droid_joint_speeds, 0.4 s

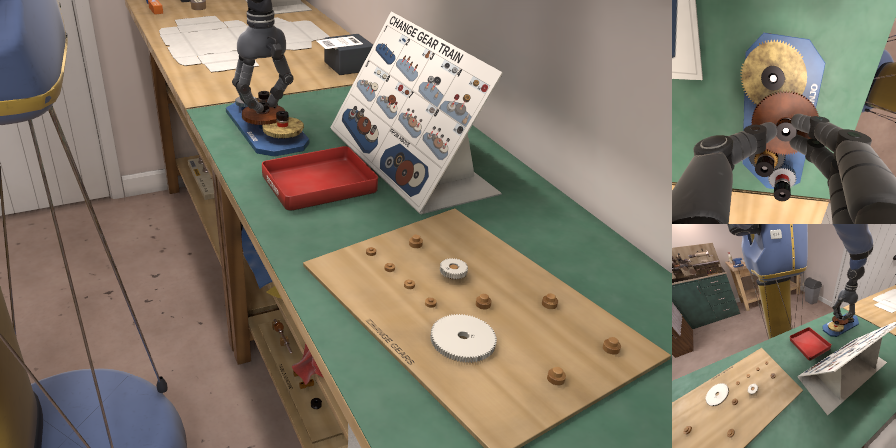R joints 105 -8 -125 106 -50 6 9, 564 208 940, -1 0 -100, -98 -20 1, 17, tips 0 -20 176, 15 19 177, -15 19 177. Torso joints 832. Base. Camera 317 -1288 1571, 23 81 -54, 96 -27 1

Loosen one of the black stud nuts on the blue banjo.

[0.19, -0.15, -0.22, 0.02, 0.33, 0.10, -1.81, 0.99, 0.000, 0.000, 0.000, 0.000, 0.000, 0.000, 0.000, 0.000, 0.000, 0.001, 0.000, 0.000, 0.000]
